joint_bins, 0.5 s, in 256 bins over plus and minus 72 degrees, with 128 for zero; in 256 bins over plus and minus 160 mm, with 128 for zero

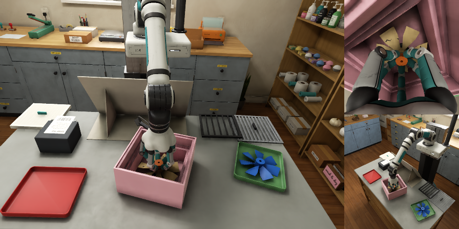R joints -1 61 70 1 49 -75, 719 12 63, 0 1 -100, 26 97 1, 25, tips 0 -20 146, 19 -6 146, 12 16 146, -12 17 145, -19 -7 146. Torso joints 804. Base. Camera 1216 -32 599, -82 13 -56, 13 99 5

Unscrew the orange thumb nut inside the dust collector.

128 128 128 127 128 28 16 128 128 128 128 128 128 128 128 128 128 128 128 128 128 128 128 128 128 128
